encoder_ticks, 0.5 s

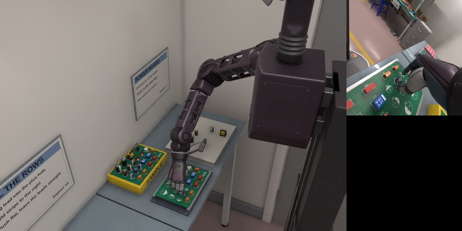R joints 59 29 -115 90 93 -23 -50, 336 -3 848, -3 0 -100, -15 99 1, 15, tips 13 20 105, 12 59 106, 6 36 62, -8 33 54, -18 32 49. Torso joints 838. Base. Camera 63 790 1792, 29 -76 -59, -94 -33 -3
2716,2378,739,3069,3106,1791,1479,15,13,20,105,12,59,106,6,36,62,-8,33,54,-18,32,49,838,0,0,2048

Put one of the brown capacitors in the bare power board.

2722,2536,774,3169,2816,1844,1882,15,13,20,105,12,59,106,6,37,62,-8,33,55,-18,33,49,839,0,0,2048
